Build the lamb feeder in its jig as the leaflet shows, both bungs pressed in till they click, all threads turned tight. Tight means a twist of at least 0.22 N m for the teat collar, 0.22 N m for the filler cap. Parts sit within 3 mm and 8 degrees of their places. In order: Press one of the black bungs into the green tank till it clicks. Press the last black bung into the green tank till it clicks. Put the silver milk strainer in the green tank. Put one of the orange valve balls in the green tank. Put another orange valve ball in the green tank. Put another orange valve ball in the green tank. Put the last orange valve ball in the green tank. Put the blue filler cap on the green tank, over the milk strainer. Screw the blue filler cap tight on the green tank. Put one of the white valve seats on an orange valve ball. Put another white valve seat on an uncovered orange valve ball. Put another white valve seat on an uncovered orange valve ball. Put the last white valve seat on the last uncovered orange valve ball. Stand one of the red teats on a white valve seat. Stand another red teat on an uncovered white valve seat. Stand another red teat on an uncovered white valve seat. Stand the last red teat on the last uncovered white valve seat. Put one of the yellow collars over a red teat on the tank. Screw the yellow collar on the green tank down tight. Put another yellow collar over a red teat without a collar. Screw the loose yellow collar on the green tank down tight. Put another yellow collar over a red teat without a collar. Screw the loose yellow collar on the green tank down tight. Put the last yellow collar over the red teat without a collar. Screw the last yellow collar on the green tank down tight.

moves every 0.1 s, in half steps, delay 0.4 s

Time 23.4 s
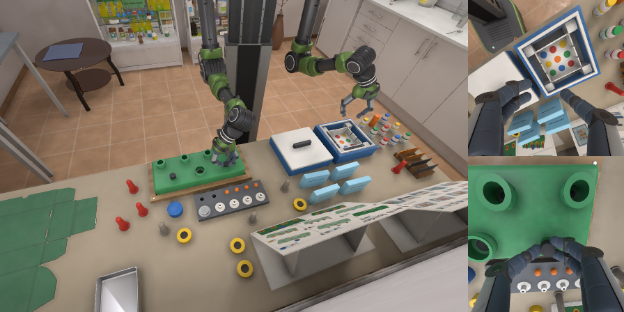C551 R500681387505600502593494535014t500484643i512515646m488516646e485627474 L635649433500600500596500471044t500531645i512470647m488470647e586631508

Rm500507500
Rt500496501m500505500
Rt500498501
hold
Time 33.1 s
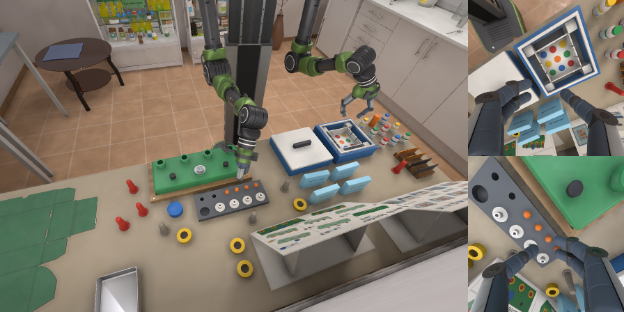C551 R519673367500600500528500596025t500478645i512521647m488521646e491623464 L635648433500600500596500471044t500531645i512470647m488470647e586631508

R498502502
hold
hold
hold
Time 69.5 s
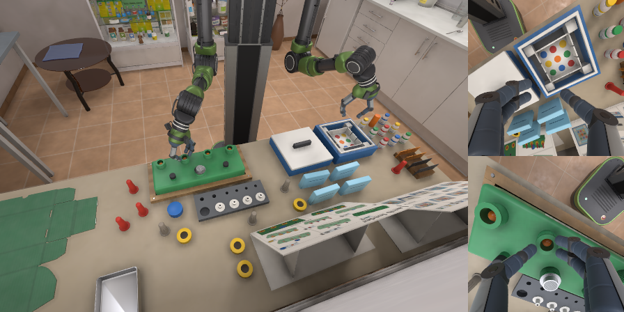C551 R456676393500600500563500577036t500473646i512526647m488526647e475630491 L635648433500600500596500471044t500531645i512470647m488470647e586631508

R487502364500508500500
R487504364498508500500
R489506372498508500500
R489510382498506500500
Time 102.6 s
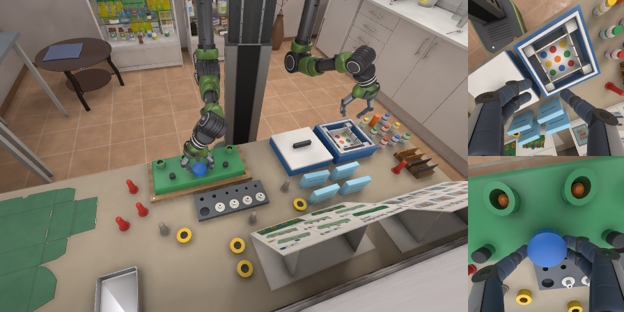C551 R473680380501600499600499505050t500467645i512534646m488534646e480625467 L635648433500600500596500471044t500531645i512470647m488470647e586631508

R500498502502470500500t500497500
R500498502500422498500i500502500m500502500
R500500502500382498500t500498500i500501500
R500498502500362500500
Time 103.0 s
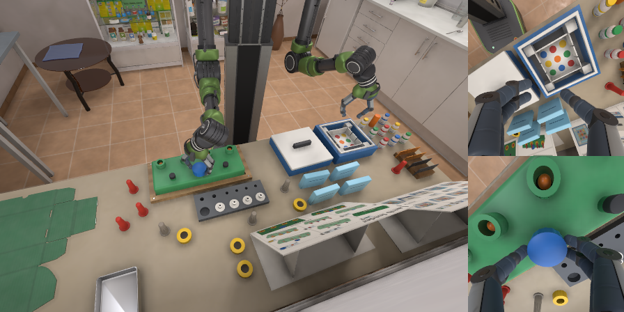C551 R473680380500600500597500474055t500465645i512536646m488536647e480623461 L635648433500600500596500471044t500531645i512470647m488470647e586631508

R500498502498356500500
R500498500498354500500t500499501
R500498500496356501500
R500498500496358501500t500501500i500499500m500499500
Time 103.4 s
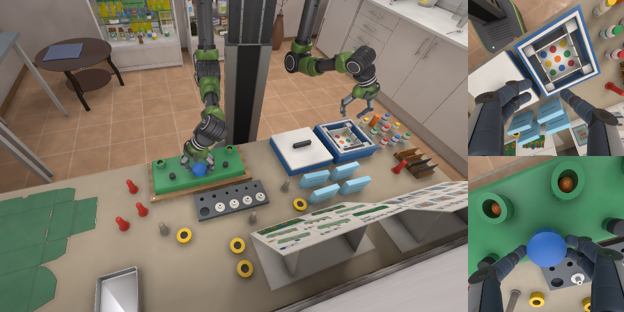C551 R474680379501600501596499527058t500462645i512538646m488538646e480626470 L635648433500600500596500471044t500531645i512470647m488470647e586631508

R500498498496388499500t500505500i500495500m500495500
R498498498496434499500
Rt500504500i500495500m500495500
Ri500498500m500498500
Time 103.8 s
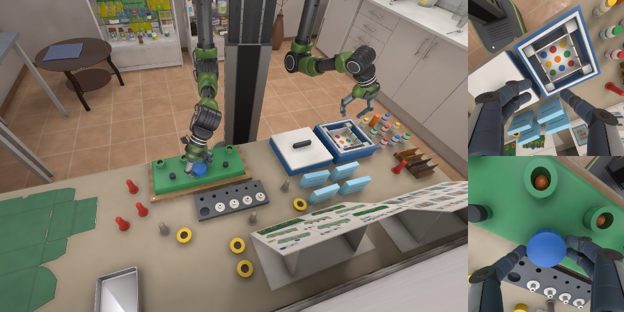C551 R474680380500600502546498589059t500461645i512538646m488538646e477629480 L635648433500600500596500471044t500531645i512470647m488470647e586631508

R498498502500528500500t500508498i500493499m500493499
R498500502500572500500t500515497i500487498m500488498
R498500502500612500500t500516496i500486497m500486497
R498498502498634500500t500517496i500485497m500485497
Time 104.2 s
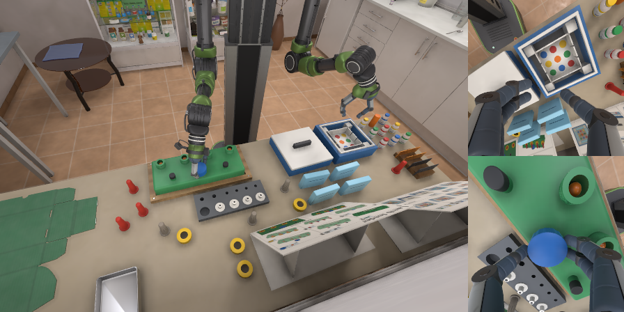C551 R474680379500600500519500598053t500466645i512536647m488535647e476629483 L635648433500600500596500471044t500531645i512470647m488470647e586631508

R498498502498642502500t500516497i500487498m500487498
R498498502498644502500t500514497i500488498m500489498
R498498502500644502500t500513497i500489498
R499498504500644502500i500490498m500490498
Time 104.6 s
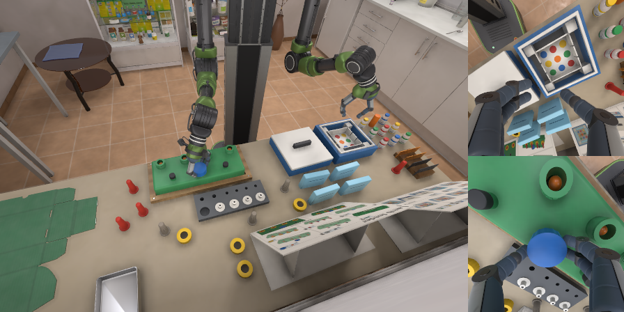C551 R474680379501600501563499577050t500467645i512534646m488533646e478629479 L635648433500600500596500471044t500531645i512470647m488470647e586631508

R499498504502616502500t500512498
R498498502502572502500i500491499m500491499
hold
hold
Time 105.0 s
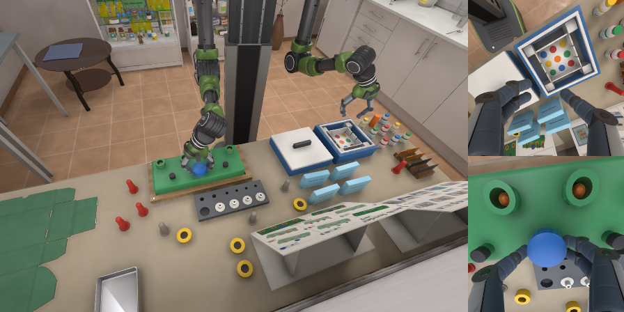C551 R473681380501600499600499507050t500467645i512534646m488533646e480625467 L635648433500600500596500471044t500531645i512470647m488470647e586631508

hold
hold
R500498502500502500500t500508499i500493499m500493499
R500498502500504500500t500502500i500498500m500498500
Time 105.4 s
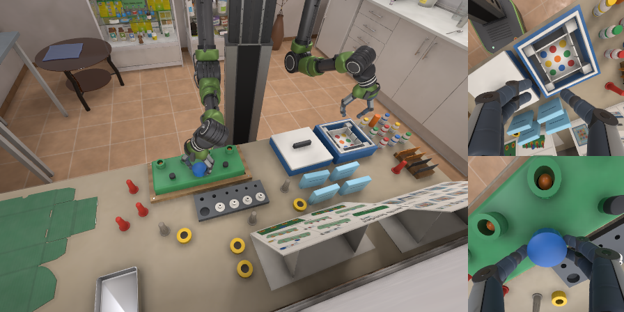C551 R473680380500600500597500476050t500467645i512534647m488534647e480623462 L635648433500600500596500471044t500531645i512470647m488470647e586631508

Rt500499500i500501500m500501500
R500498502500494500500t500498500i500502500m500502500
R500500502500456500500t500497500i500504500m500504500
R500500500500410500500
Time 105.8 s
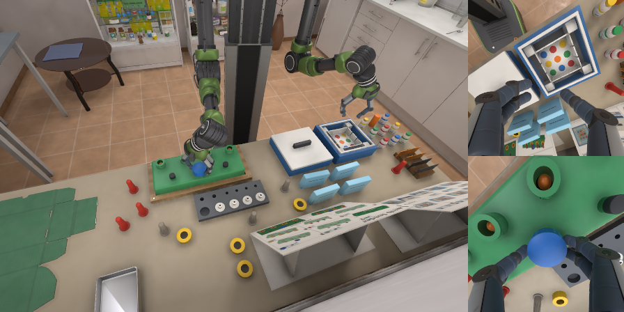C551 R473680380500600500597500475051t500466645i512534647m488534647e480623461 L635648433500600500596500471044t500531645i512470647m488470647e586631508

R500500500500374500500t500498500i500502500
R498498502498360500500
R498498502498356500500t500499500
R498498502498354500500t500499500
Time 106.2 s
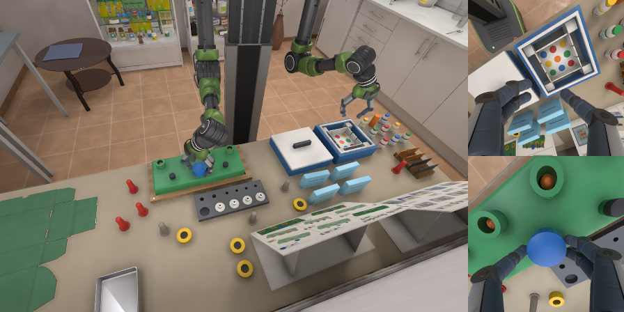C551 R474681379500600500600500494057t500463645i512538647m488537647e480624464 L635648433500600500596500471044t500531645i512470647m488470647e586631508

R500498500498356500500t500499500
R500498498496364499500t500503500i500497500m500496500
R500496498494402499500t500505500i500495500m500495500
Ri500495500m500495500
